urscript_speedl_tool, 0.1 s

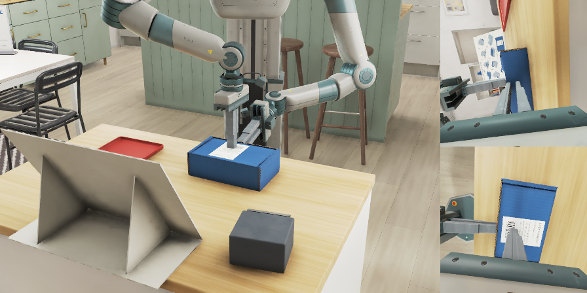R 24 591 1372, -1 100 -2, -48 -2 -88, 0. L 56 617 1427, -46 20 -86, 10 98 18, 14. Base. Camera 674, -1 40 92, 100 2 0

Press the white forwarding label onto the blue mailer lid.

speedl(in_tool([-0.045, -0.003, -0.145, 0.00, 0.00, 0.00]), a=5) # right
rq_move(254) # right
speedl(in_tool([-0.008, -0.001, -0.012, 0.00, 0.00, 0.00]), a=5) # left
rq_move(229) # left
set_base([0.000, 0.000, 0.00])
